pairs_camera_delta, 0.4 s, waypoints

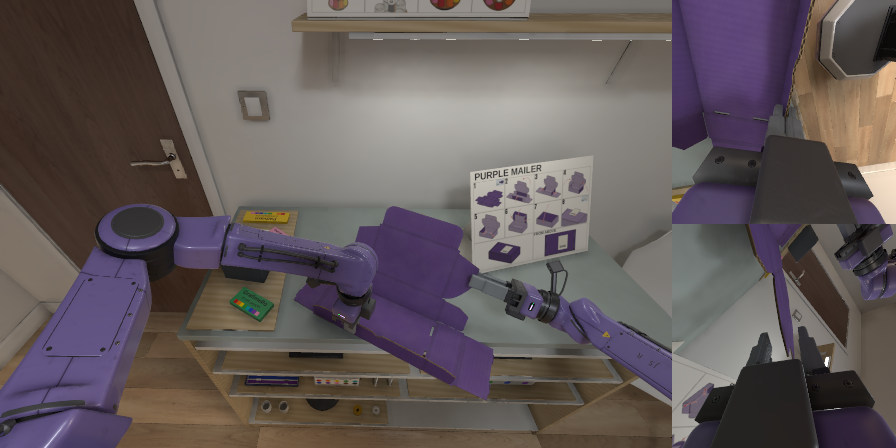R 331 131 651, -85 -32 42, -46 6 -89, 40. L 36 235 644, 1 75 66, -49 57 -66, 6. Base. Head 14 41. Camera 1466, 0 -76 -65

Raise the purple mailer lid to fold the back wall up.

R: position x=+39 y=+25 z=-18 rotation rx=+12.0 ry=+2.7 rz=-11.7 grip=-9 | L: position x=+0 y=+2 z=+2 rotation rx=-0.1 ry=-0.1 rz=+0.2 grip=-6 | base forward=+0 left=+0 turn_left=-0.1
